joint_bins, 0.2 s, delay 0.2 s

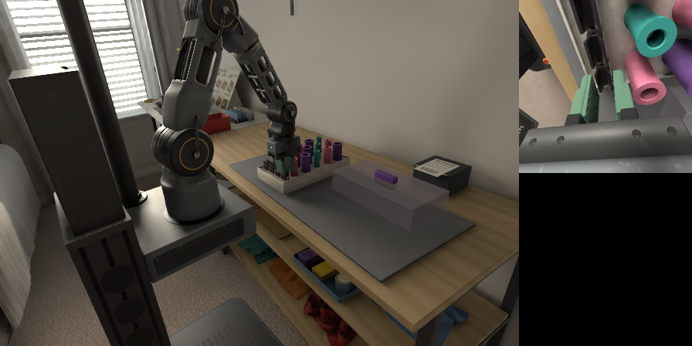R joints -5 19 131 0 30 -80, 398 32 90, 1 0 -100, 100 -7 1, 22. Torso joints 480. Base. Camera -175 -673 510, 50 75 -43, 81 -59 -8

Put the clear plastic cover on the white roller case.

147 132 111 128 142 110 59 128 128 128 128
